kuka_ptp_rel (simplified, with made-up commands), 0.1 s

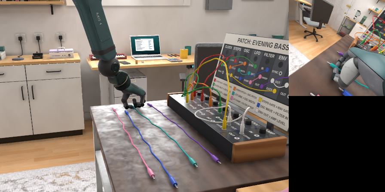R joints -3 59 103 -21 24, 643 54 815, 7 25 -97, 96 -28 0, 0, tips 18 36 105, 19 55 107, 7 44 69. Torso joints 705. Camera -10 -821 1188, 61 75 -28, 77 -63 -1

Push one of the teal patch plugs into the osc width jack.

PTP_REL {A1 -0.01, A2 -0.12, A3 0.07, A4 0.05, A5 0.01}
GRIP(0.6)
SET_middle({middle_x 0.0, middle_y 0.0, middle_z -1.0})
